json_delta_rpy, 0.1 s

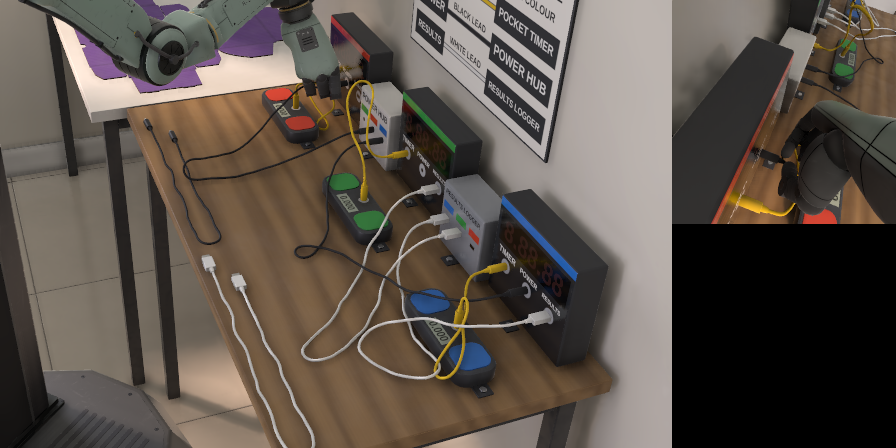R 283 643 840, -4 48 -88, 65 -66 -38, 0, tips 15 46 128, 24 70 133, 8 53 81, -13 49 72. Base. Camera 1005 -901 1702, -34 75 -57, 90 43 4

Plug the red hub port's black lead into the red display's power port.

{"arm": {"position": {"x": -0.1, "y": 0.1, "z": -0.9}, "grip": 0.05, "thumb": {"thumb_x": 2.1, "thumb_y": -4.9, "thumb_z": 0.0}, "index": {"index_x": -1.0, "index_y": 2.7, "index_z": 0.0}, "middle": {"middle_x": 0.0, "middle_y": -2.0, "middle_z": 1.1}, "ring": {"ring_x": 0.0, "ring_y": -1.0, "ring_z": 2.3}}}
